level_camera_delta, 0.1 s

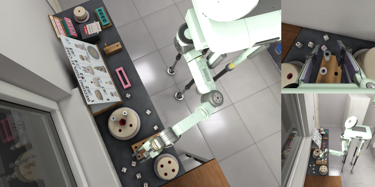R -11 1129 -115, -57 68 -46, -63 -1 78, 40. Base. Camera 1287, 0 98 21, 100 0 0

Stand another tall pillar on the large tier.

R501501497499500500500 B500500500
